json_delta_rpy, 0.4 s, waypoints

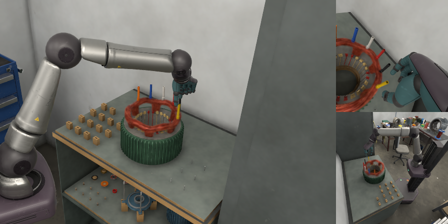R 646 63 273, 0 4 -100, 73 68 2, 25, tips 15 19 124, 15 76 126, 6 43 72, -10 39 64, -22 40 58. Base. Camera 18 -918 951, 43 72 -54, 88 -47 7

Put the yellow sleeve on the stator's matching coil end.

{"arm": {"position": {"x": -97.0, "y": -37.8, "z": 54.8}, "rotation": {"roll": -1.8, "pitch": 0.3, "yaw": -20.8}, "grip": 0.37, "thumb": {"thumb_x": 0.1, "thumb_y": -7.2, "thumb_z": -0.2}, "index": {"index_x": -0.1, "index_y": 6.5, "index_z": -0.1}, "middle": {"middle_x": 0.0, "middle_y": 0.6, "middle_z": 1.9}, "ring": {"ring_x": -0.1, "ring_y": -0.1, "ring_z": 0.4}, "little": {"little_x": 0.3, "little_y": -0.2, "little_z": 0.5}}, "base": {"forward": -0.3, "left": 0.6, "turn_left": 0.0}}
